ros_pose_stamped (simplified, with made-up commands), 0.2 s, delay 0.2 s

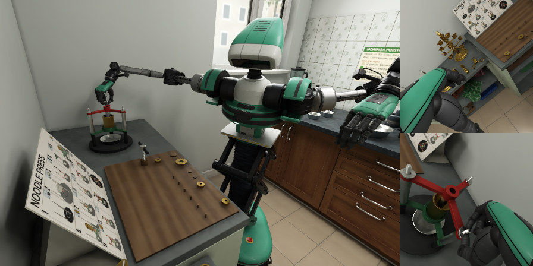R 376 -727 210, 1 0 -100, 98 18 1, 3, tips 17 33 106, 18 60 107, 6 43 74, -10 40 67, -21 39 59. L 322 412 321, 1 0 -100, -87 50 -1, 96, tips 15 12 123, 21 -106 124, 4 -106 125, -13 -107 122, -28 -104 102. Base. Camera 1003 339 539, -77 -51 -39, -57 82 5
right_pose: {position: {x: 0.3761, y: -0.7268, z: 0.2099}, orientation: {x: 0.640, y: 0.768, z: 0.004, w: 0.002}}
right_gripper: {position: 0.0031}
right_thumb: {thumb_x: 0.0174, thumb_y: 0.0334, thumb_z: 0.1060}
right_index: {index_x: 0.0182, index_y: 0.0596, index_z: 0.1071}
right_middle: {middle_x: 0.0064, middle_y: 0.0434, middle_z: 0.0743}
right_ring: {ring_x: -0.0099, ring_y: 0.0400, ring_z: 0.0665}
right_little: {little_x: -0.0213, little_y: 0.0391, little_z: 0.0592}
left_pose: {position: {x: 0.3216, y: 0.4121, z: 0.3210}, orientation: {x: -0.501, y: 0.865, z: -0.003, w: 0.003}}
left_gripper: {position: 0.0960}
left_thumb: {thumb_x: 0.0151, thumb_y: 0.0120, thumb_z: 0.1231}
left_index: {index_x: 0.0211, index_y: -0.1057, index_z: 0.1242}
left_middle: {middle_x: 0.0040, middle_y: -0.1062, middle_z: 0.1253}
left_ring: {ring_x: -0.0125, ring_y: -0.1069, ring_z: 0.1215}
left_little: {little_x: -0.0281, little_y: -0.1044, little_z: 0.1022}
base: {forward: 0.0000, left: 0.0000, turn_left: 0.000}

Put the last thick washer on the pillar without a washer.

right_pose: {position: {x: 0.3763, y: -0.7279, z: 0.2188}, orientation: {x: 0.641, y: 0.768, z: 0.003, w: 0.001}}
right_gripper: {position: 0.0101}
right_thumb: {thumb_x: 0.0174, thumb_y: 0.0293, thumb_z: 0.1072}
right_index: {index_x: 0.0172, index_y: 0.0656, index_z: 0.1094}
right_middle: {middle_x: 0.0055, middle_y: 0.0435, middle_z: 0.0740}
right_ring: {ring_x: -0.0099, ring_y: 0.0400, ring_z: 0.0667}
right_little: {little_x: -0.0210, little_y: 0.0392, little_z: 0.0596}
left_pose: {position: {x: 0.3219, y: 0.4115, z: 0.3213}, orientation: {x: -0.501, y: 0.865, z: -0.002, w: 0.003}}
